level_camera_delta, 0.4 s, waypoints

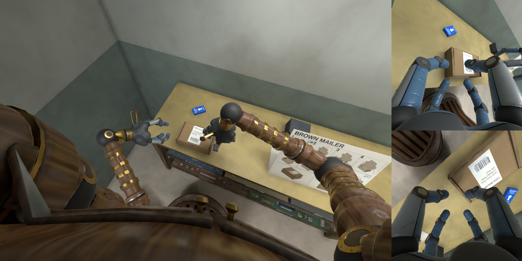R 115 761 376, -6 99 12, 27 -10 96, 60, tips 0 -40 179, 40 0 179, 0 40 179, -40 0 179. L -178 753 426, 71 54 45, 43 -84 34, 60, tips 0 40 179, 39 0 179, 0 -40 179, -39 0 179. Base. Camera 916, 0 87 49, 100 0 0

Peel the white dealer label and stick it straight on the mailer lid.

R565486473503492503499t500500500i500500500m500500500r500500500 L501500499500500500501t500500500i500500500m500501500r500500500 B500500500
